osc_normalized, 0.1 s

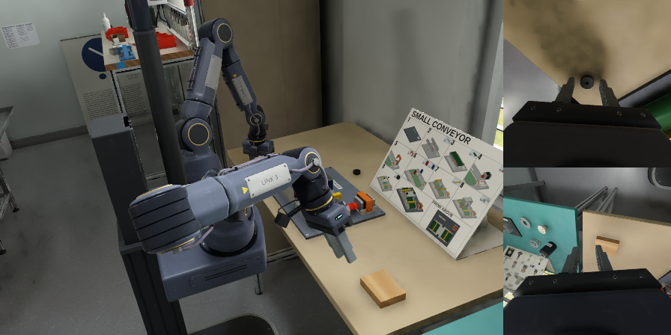R 257 -412 187, 28 -32 -91, -12 92 -36, 32. L 311 315 26, 0 0 -100, 71 -70 0, 47. Base. Camera -95 -1020 789, 24 85 -47, 94 -32 -11

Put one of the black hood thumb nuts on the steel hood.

[0.000, 0.000, 0.000, 0.000, 0.000, 0.000, 0.42, -0.002, 0.005, -0.014, 0.000, 0.000, 0.000, 0.14, 0.000, 0.000, 0.000]
